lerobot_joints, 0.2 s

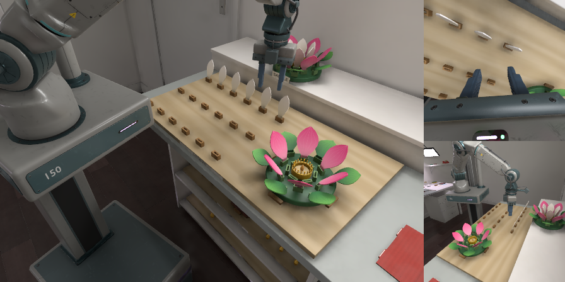R joints -40 54 34 81 -35 59 -21, 363 515 148, 1 -5 -100, 97 24 0, 46. Torso joints 572. Base. Camera 689 -186 549, -48 61 -63, 79 61 -2
{"j1.pos": -39.8, "j2.pos": 53.8, "j3.pos": 34.2, "j4.pos": 80.6, "j5.pos": -34.6, "j6.pos": 58.6, "j7.pos": -21.4, "grip.pos": 42, "t1.pos": 571.8, "forward.pos": 0.0, "left.pos": 0.0, "turn_left.pos": 0.0}

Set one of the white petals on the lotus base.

{"j1.pos": -46.4, "j2.pos": 56.1, "j3.pos": 30.2, "j4.pos": 74.4, "j5.pos": -30.7, "j6.pos": 60.5, "j7.pos": -5.0, "grip.pos": 42, "t1.pos": 571.8, "forward.pos": 0.2, "left.pos": 0.1, "turn_left.pos": 0.0}
